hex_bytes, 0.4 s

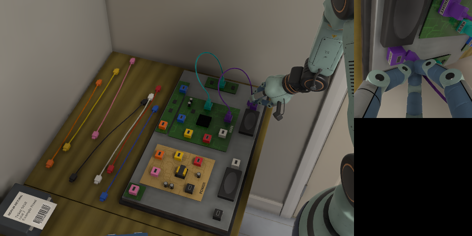R 253 1002 930, -49 79 36, -65 -61 46, 0, tips 0 -4 148, 6 5 148, -4 6 150. Base. Camera 1907, 0 76 65, 100 0 0

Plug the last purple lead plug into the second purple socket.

7BF853784800800800E238008008007FE8017F4800800800800800800
